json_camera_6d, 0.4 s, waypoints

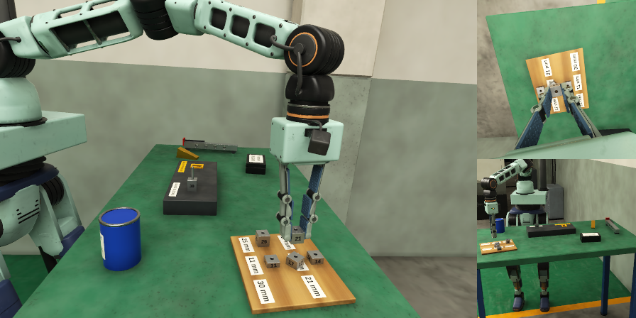R 98 114 497, -4 96 29, -97 4 -25, 23. Base. Camera 343, 6 -96 -29
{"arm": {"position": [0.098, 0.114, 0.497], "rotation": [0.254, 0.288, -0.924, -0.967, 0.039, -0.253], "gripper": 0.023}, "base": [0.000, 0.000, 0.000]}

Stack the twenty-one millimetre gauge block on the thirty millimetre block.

{"arm": {"position": [0.038, 0.065, 0.561], "rotation": [0.625, 0.252, -0.739, -0.779, 0.134, -0.612], "gripper": 0.015}, "base": [0.000, 0.000, 0.000]}
